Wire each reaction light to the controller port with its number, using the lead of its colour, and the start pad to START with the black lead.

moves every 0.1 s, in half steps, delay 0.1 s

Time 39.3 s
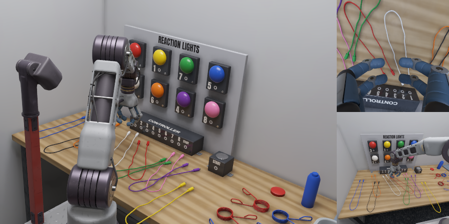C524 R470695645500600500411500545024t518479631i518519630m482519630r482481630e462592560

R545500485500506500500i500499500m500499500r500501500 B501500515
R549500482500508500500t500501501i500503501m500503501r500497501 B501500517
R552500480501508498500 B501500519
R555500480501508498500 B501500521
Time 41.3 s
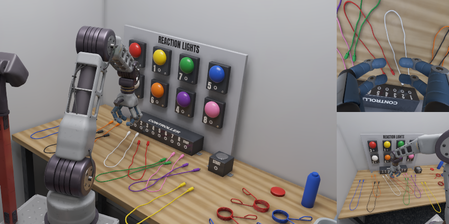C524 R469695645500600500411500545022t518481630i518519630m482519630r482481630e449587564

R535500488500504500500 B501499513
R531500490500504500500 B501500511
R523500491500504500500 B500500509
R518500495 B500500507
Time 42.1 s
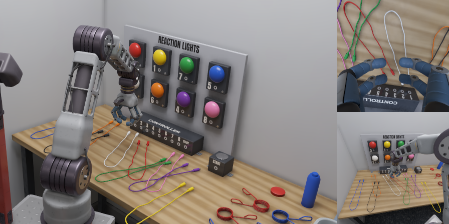C524 R469695645499600500411499545022t518481630i518519630m482519630r482481630e448587565

R509500494500502500500 B501499504
R513498492 B502499506
R517500490498504499500 B503499507
R521500488498504499500 B504498509
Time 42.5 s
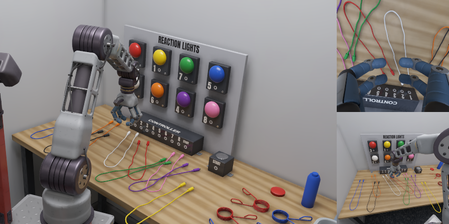C524 R470695645500600500411500545022t518481630i518519630m482519630r482481630e447587565

R524500483500504500500 B504498510
R527500482500504500500 B505498512
R531500480500506500500 B505498514
R535500478500508500500 B506498516
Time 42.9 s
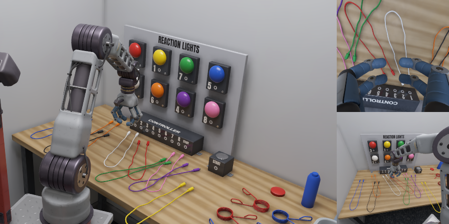C524 R470695645500600500411500545022t518481630i518519630m482519630r482481630e446586566

R537500474500508500500 B506497517
R540502474500506500500 B507496518
R544500472501506498500 B507496518
R545500470500508500500 B508496520
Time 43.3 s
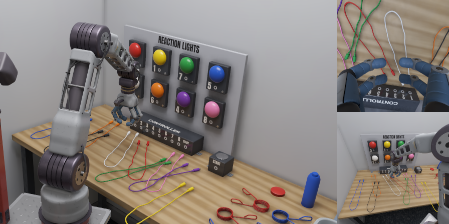C524 R470695645500600500411500545022t518481630i518519630m482519630r482481630e445585567

R549498468500510500500 B508496521
R548500470498510499500 B508496523
R550498466498510499500 B508495523
R551502465500510500500 B509495524
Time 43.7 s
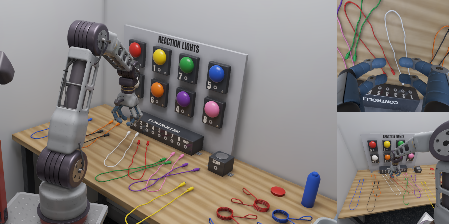C524 R470695645500600500411500546022t518481630i518519630m482519630r482481630e442584568

R554500464500510500500 B509495524
R551500465500510500500 B509494525
R554500464500510500500 B509494525
R553502466500510500500 B509494525
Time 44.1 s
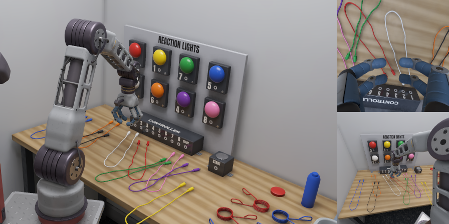C524 R470695645499600500411499546022t518481630i518519630m482519630r482481630e440583570

R553500466498510499500 B509493525
R554498464499510497500 B509493525
R553500466501510498500 B509493525
R550500466500510500500 B508494525
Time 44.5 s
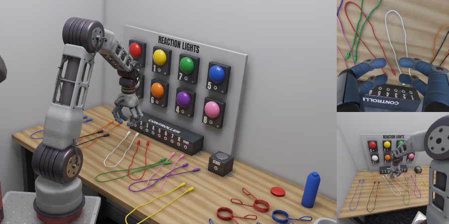C524 R471695645500600500411500546022t518481630i518519630m482519630r482481630e439582571

R550502466500510500500 B508494524
R547500467498510499500 B507493524
R546498469498508499500 B507493523
R544500472500508500500 B508494523
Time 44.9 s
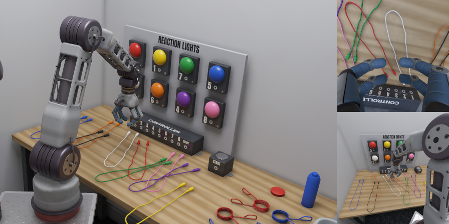C524 R470695645500600500411500546022t518481630i518519630m482519630r482481630e436582572

R544500472500508500500 B507494522
R541500472500508500500 B506493520
R539498476500508500500 B505494519
R535500478500508500500 B505494518
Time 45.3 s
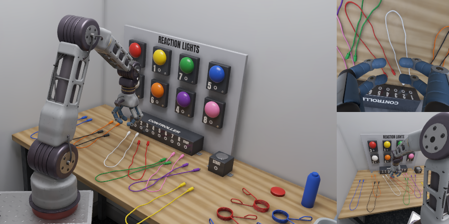C524 R471695645499600500411499545022t518481630i518519630m482519630r482481630e434581574

R532500478498508499500 B505495517
R531500480498506499500 B505495515
R527500485500506500500 B504495514
R525500485 B503496512
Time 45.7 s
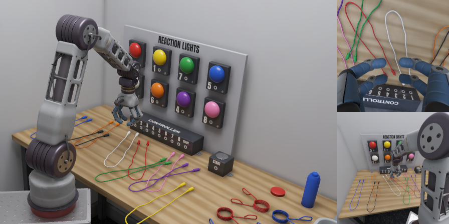C524 R471694645500600500411500546022t518481630i518519630m482519630r482481630e433581575

R521502488500504500500 B503497511
R518500488 B502497509
R514500490500504500500 B502497508
R510498492 B502498506
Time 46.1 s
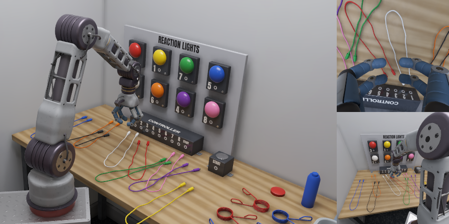C524 R471695645499600500411499546022t518481630i518519630m482519630r482481630e432581575

R507500497 B501499504
B500500502
R503500499
hold
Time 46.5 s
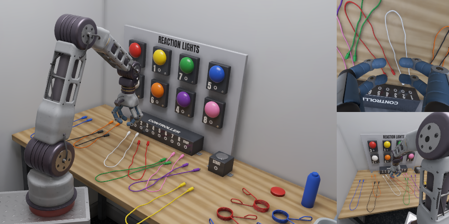C524 R470695645499600500411499545022t518481630i518519630m482519630r482481630e431581575

hold
hold
R504518519500496500500
R507538539500490500500
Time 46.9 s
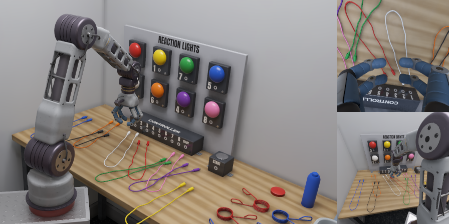C524 R470695645500600500411500545022t518481630i518519630m482519630r482481630e431581575

R511558558500486500500
R513564570501484498500
R511572576500482500500
R512572571500482500500
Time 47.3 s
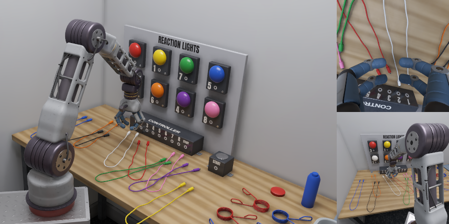C524 R473709660500600500406500534022t518481630i518519630m482519630r482481630e439590592

R512572564501486498500
R511568554501490498500
R509558540501494498500
R506544526503496499500
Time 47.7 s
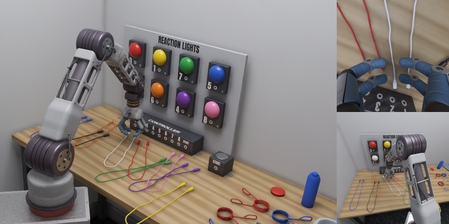C524 R475723671500600499403500526022t518481630i518519630m482519630r482481630e444600606

R503522514
R501508506500498500500
hold
hold
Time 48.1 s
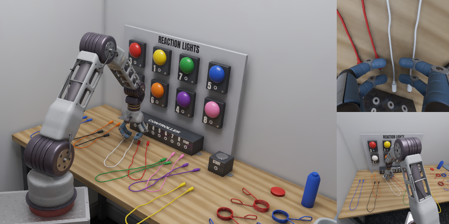C524 R476726673500600500403500525022t518481630i518519630m482519630r482481630e445602608

R506502516
R511508534
R513516548500502500500
R514518551
